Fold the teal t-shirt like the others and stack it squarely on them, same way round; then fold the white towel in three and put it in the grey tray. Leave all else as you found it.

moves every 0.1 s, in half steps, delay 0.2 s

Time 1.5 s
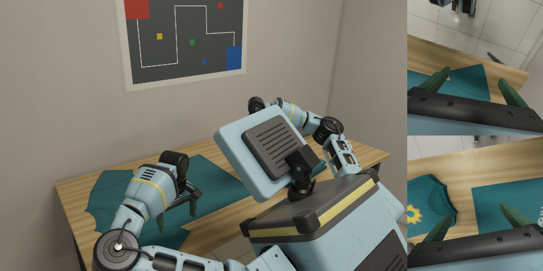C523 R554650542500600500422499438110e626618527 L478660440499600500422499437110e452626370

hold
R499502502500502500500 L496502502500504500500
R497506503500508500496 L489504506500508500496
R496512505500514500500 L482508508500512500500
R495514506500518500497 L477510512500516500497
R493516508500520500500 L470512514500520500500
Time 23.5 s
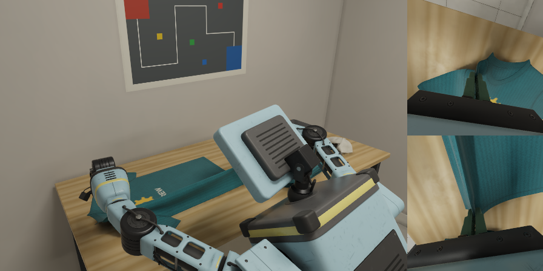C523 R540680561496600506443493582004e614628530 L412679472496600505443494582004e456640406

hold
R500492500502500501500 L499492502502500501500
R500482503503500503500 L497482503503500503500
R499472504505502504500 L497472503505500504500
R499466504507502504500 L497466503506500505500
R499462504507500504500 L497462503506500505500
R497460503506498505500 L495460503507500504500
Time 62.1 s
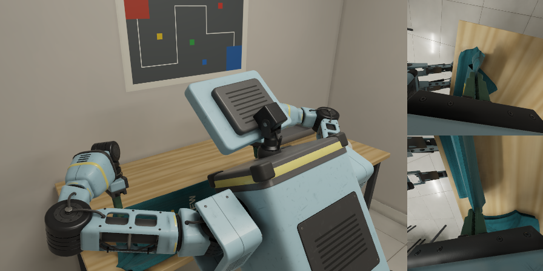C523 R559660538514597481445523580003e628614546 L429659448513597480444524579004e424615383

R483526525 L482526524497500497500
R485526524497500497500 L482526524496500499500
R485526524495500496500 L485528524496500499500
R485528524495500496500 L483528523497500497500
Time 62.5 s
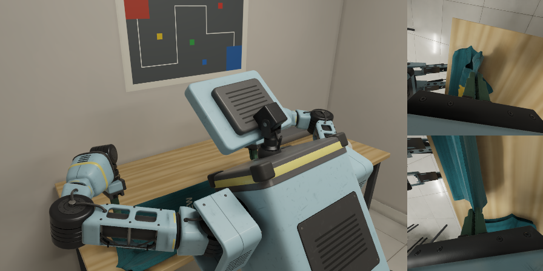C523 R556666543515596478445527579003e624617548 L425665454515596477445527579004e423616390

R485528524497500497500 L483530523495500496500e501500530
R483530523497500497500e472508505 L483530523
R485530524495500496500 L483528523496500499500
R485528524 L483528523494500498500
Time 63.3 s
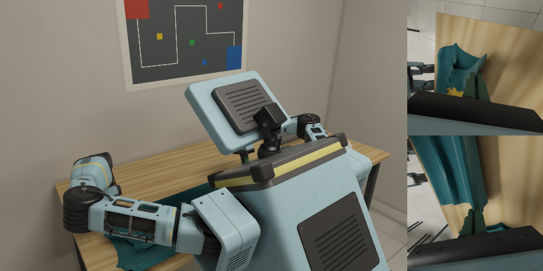C523 R548680554520593471447536577003e611622550 L417679464520594471446535577004e423620405

R483528523495500496500 L483528523494500498500
R485530521495500496500 L483528523494500498500
R486528522495500496500 L485530521495500496500
R486528522 L485530521497500497500
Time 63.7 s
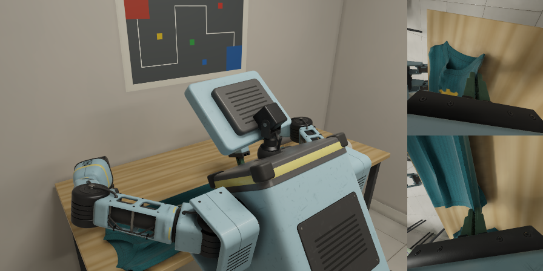C523 R545686559522592467448540575003e604626550 L414685470522592467447540575004e425623415

R485528521497500497500 L486528520496500499500
R487526518 L487524518
R490522515 L488522516
R492518512 L491518511
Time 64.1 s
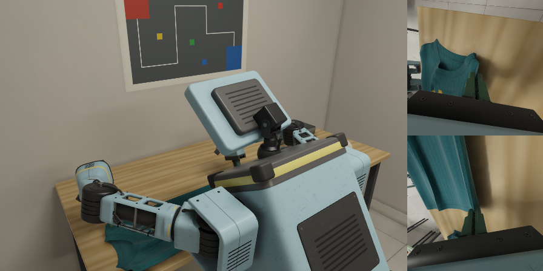C523 R542692563524590465449543574003e596630549 L411691474524590465448543574004e427628424

R495514509 L493514508
R498506506
R500502503
hold
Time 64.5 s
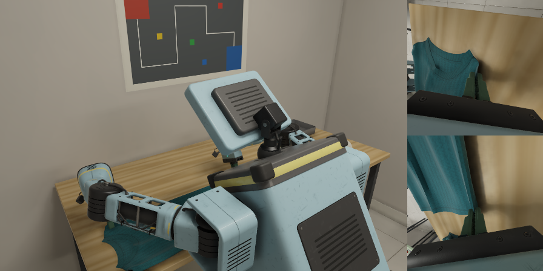C523 R540695566524590465449543574003e594632549 L409694476524590465448543574004e429630427

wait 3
R500500500
hold
hold
R499500502500500500515 L499500502500500500514
R497500503500498500532 L498500506501500498532
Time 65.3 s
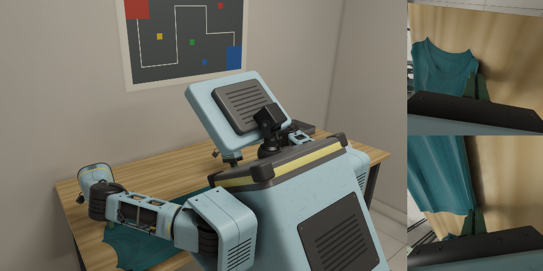C523 R540695566524590465449543575003e594632549 L409694476524590465448543574004e429630427

R496500505
R497500503 L500502503502502501500
hold
L500500500500500500500
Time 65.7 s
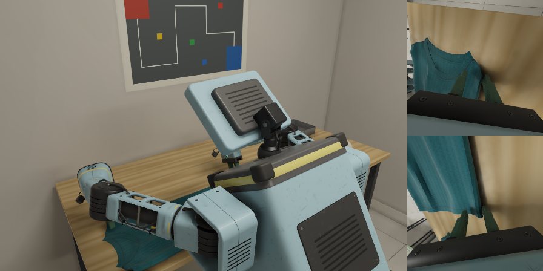C523 R540695567524590465448543574035e592632548 L409694477524591465448542575036e429630427

hold
hold
R503498503502500501500 L496498499502500501500
R508496507503500503500 L493496496
R512494510503500503500 L487494491503500503500e495486493
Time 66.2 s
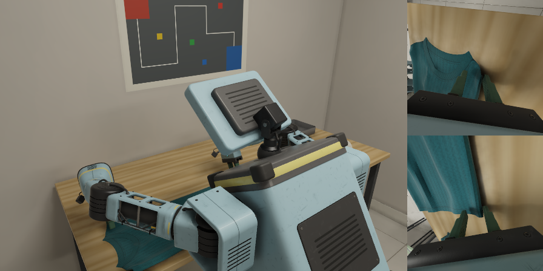C523 R540695567524590465448543574035e593632548 L409694477524591466448542575036e429630427

R516492512503500503500 L481492489e496490489
R520490514 L479490487504500501500e493494486
R520488514502500501500 L482490487
R515486510504500501500 L487486491503500503500
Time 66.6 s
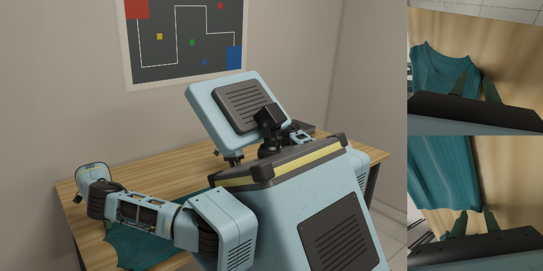C523 R543694569522592467447540575035e597631549 L406693475523592467448540575036e428628425

R509486508506500502507 L488484495503500503506
R505484504508500507500 L493482496508500507500
R502480501511500509512 L497480500513500509511
R501474498515500510500e533474502 L502474501515500510500
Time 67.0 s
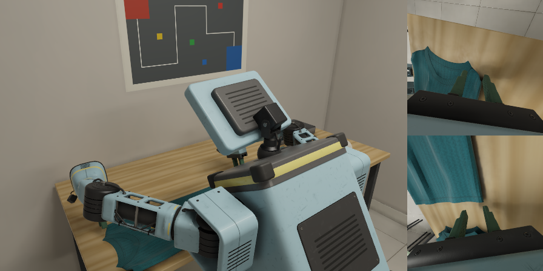C523 R546690571520594471446535577042e601628550 L403689473520594471447535577042e427626421

R500470497515500510506 L503470500515500510506
R500464497515500510500 L506464500515500510500
R500460494515500510506 L507462498513500509506
R499456492515500510500 L507456498515500507500
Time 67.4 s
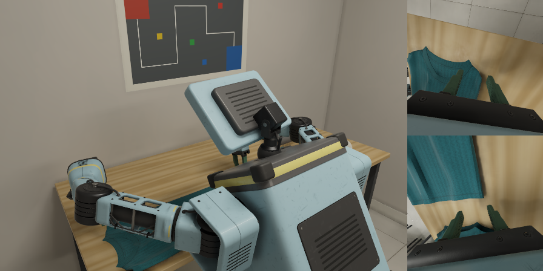C523 R546685571513597481444523579054e609623550 L403684473513597481445523580054e424621411

R498458493513500509500 L507458498513500509500
R498474496 L504474498509500505500
R498492499502500501500 L502492501
L499502502500500500500
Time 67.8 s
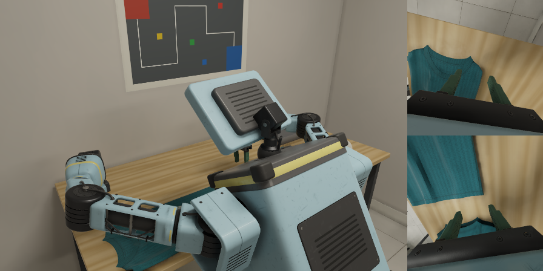C523 R545675569506599491443511581060e615619549 L404674473506599491444511582060e423618403

hold
R500500497500502500500 L503500500
R499500486500506500500 L507500504500504500500
R494502474500510500500 L515500510500510500503e503492503
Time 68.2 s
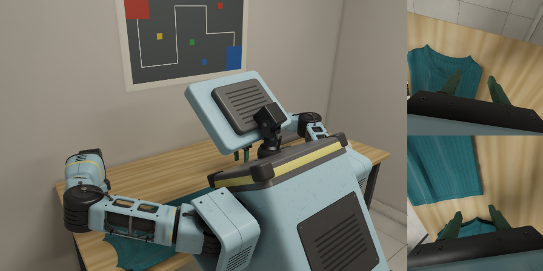C523 R545675569506599491443510582060e615619549 L405674473506599492443510582060e423618403

R491500461502514501500 L524500515502514501500e502492507
R489500451503518500503 L531500519503518500500e502496507
R487500441503522500500 L537500521503522500500e502496510
R482500432503526500503 L540500524503526500500
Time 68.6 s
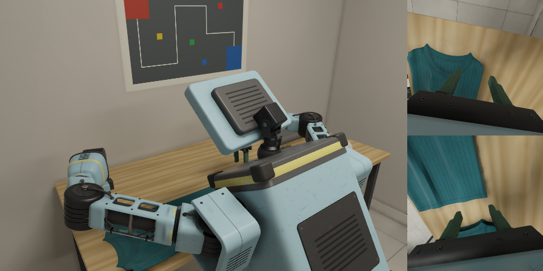C523 R544675563505600492451510586060e616619549 L408674475505600492450509586063e424617405

R480500428503528500500 L545500528503528500500
R480502425502530501500 L547502528503530500504
R480500425503532503500e486484498 L549500529503530500500
R479500426504530501504 L549502529503530500500
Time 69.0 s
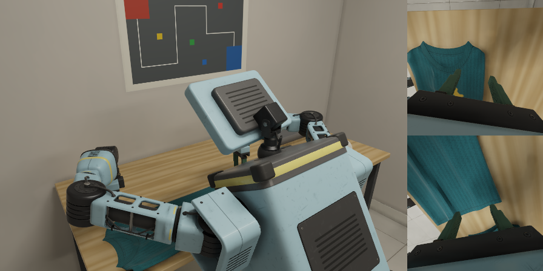C523 R539675545503600493472507596065e615617549 L419675482503600493472507596067e424617408

R476500429503530500500 L549502529504530501500
R475500431503532500500 L546502529504530501504e508492525
R476500432502532501500 L546502529504530498500
R477500435502530501504 L547500528504530498500
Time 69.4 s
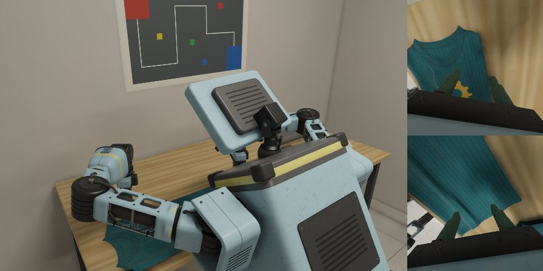C523 R534675529502600496496504600069e608614548 L430675488501600495495505600071e426616414

R474500438503530500500e453480494 L549500529503530500500
R473502440503530500500 L546502529504530501504
R471500441504532501500 L546504529504532501500
R471500441504532501500 L547504528503530500500
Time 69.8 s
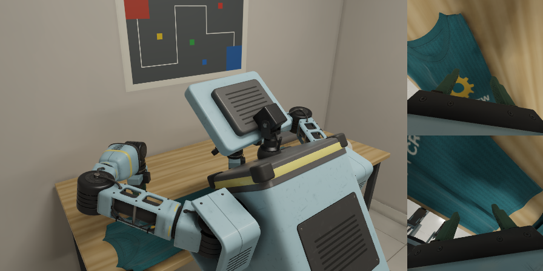C523 R529675517501600498516502599073e599611547 L439675494500600497515503599075e427615420

R470502446502530501500 L547502528503528500500
R469504447500528500503 L547504528503530500500
R469506450500528500500 L547510528500528500500e517496536
R469510450500528500500 L546512526500526500500
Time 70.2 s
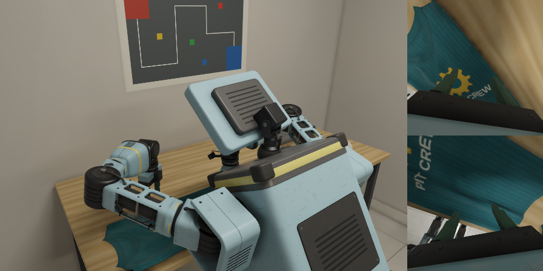C523 R523676504500600500539500592073e586609544 L450676500500600500538500593075e430617427

R469516450500528500500 L545514528500528500500
R469520450500528500500e446500477 L546520526500528500500
R468522451500528503500e448496474 L546522526501528498500
R468522454500526503500 L546524526501526498500
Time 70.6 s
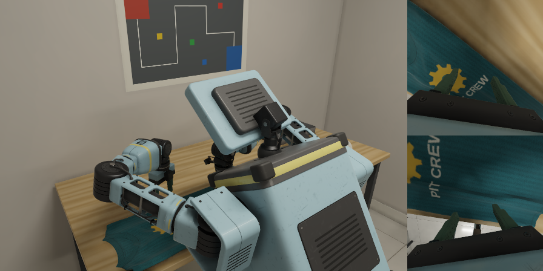C523 R515679491501600500560500580076e573608539 L461680507499600499559501580075e434617435

R470524458500526500500 L544524525500526500500
R472524462500524500500 L540522524500524500500
R474522469500520500500 L533520520500520500500
R477518475500518500500 L528518516500518500500
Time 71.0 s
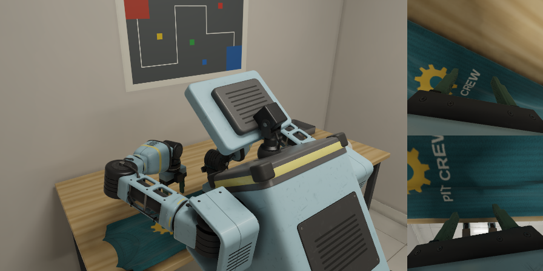C523 R509684482500600500573500568076e563610533 L470684512500600499573501569075e439621443

R483514480499514502500 L524516512501514498500e513504516
R486510485499510502500 L518512510501512498500
R492506491500506500500 L510504506
hold
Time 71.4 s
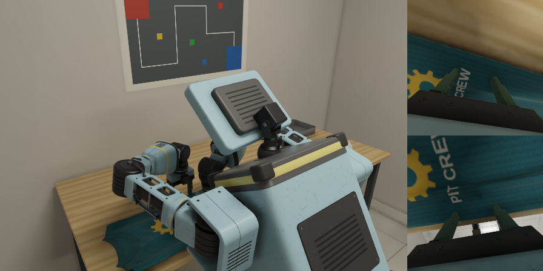C523 R505688477500600500581500558076e557612529 L476688516500600500581500559075e442622448

L500500500
hold
R502502501
R500508500 L499506502
R500516500 L500514503
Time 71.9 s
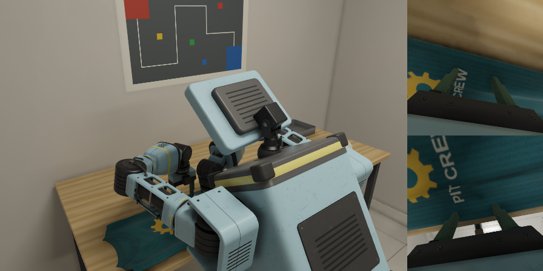C523 R504688476500600500582500557076e557612529 L477689516500600500582500557075e442623448

R500522500 L500518503
R500524500 L499518504502500501500
R500524500 L500518503
R500520500 L502516501
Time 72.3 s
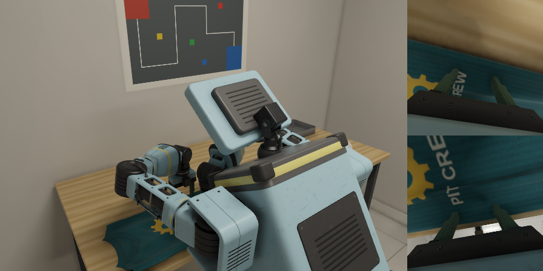C523 R504693476500600500582500557076e556614529 L476692517500600500582500557075e442624448

R500510500
L499502502
R500500500
hold
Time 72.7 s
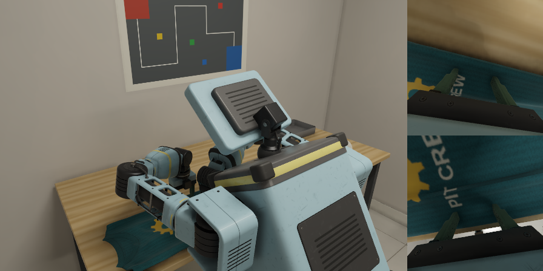C523 R504695476500600500582500557076e555616529 L477694517500600500582500557075e443626449

hold
R500502500 L500504500
R500506500 L500508500
R500508500 L500508500
R500508500 L500508500
R500506500 L500508500
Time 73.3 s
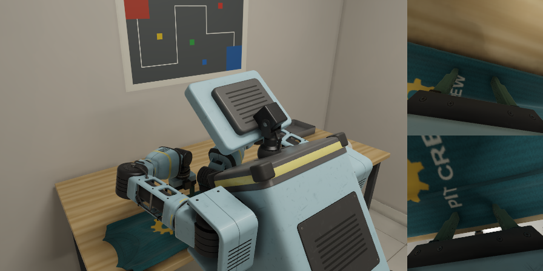C523 R504696476500600500582500557076e555616529 L477695517500600500582500557075e443626449

R500506500 L501508498
R498508499500498500497 L501508498
R498508499500498500509 L500510500
R500506500 L500510500
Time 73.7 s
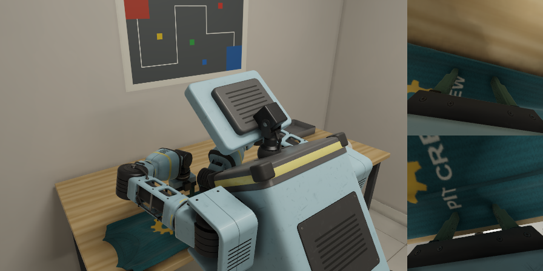C523 R504698476500600500582500557076e555617529 L477697517500600500582500557075e443627449

R502506501
R502508501
R500506500500500500494 L500508500499500502495
hold
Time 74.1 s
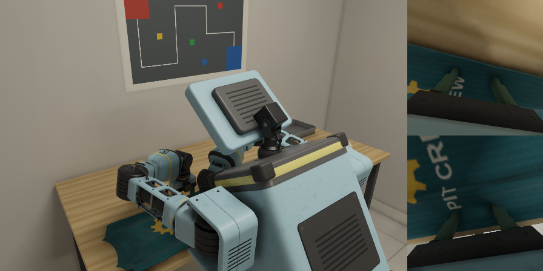C523 R504698476500600500582500558075e555618529 L477697517500600501582500557075e443628449

R502508501 L498508499498500499500
L498508499
R502506501500500500495 L498508499500500500495
hold
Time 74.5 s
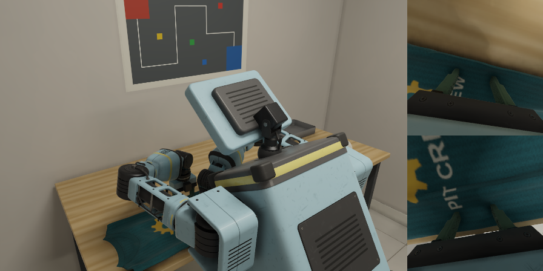C523 R504698476499600500582500558070e555618529 L477697517500600500582500557070e443628449

R502506501500500500495 L500508500500500500494
hold
R500508500500500497494 L498508499498500499495
hold
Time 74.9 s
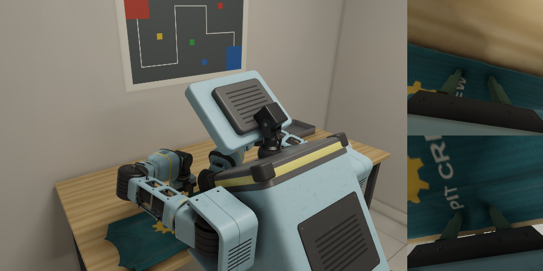C523 R504698476499600500582501558060e555618529 L477697517499600501582500557060e443628449

R502506501500500500495 L500510500500500500494
hold
R500508503500502500495 L500508500499500502495
hold
